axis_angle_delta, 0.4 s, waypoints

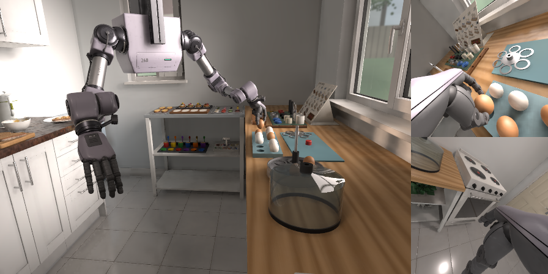R 591 -424 985, 0 0 -100, 100 0 0, 96, tips 15 -12 123, 26 105 124, 5 106 125, -16 106 122, -40 102 103. L 262 538 946, 1 0 -100, 24 -97 0, 21, tips 14 -21 124, 23 -72 126, 5 -43 67, -11 -40 59, -27 -37 54. Base. Camera 1246 -578 1276, -78 57 -27, 60 80 -4

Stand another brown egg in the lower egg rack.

right position: 0.1 0.0 0.1; rotation: -0.80 -0.60 -0.09 0.1
left position: 8.9 -3.3 2.5; rotation: -0.02 -0.19 -0.98 10.9; gripper: 0.6; thumb: 0.2 -1.4 -0.3; index: -0.1 1.4 -0.3; middle: 0.0 -0.1 -0.4; ring: 0.0 -0.1 -0.2; little: 0.0 -0.1 -0.2
base: 0.0 0.0 0.0
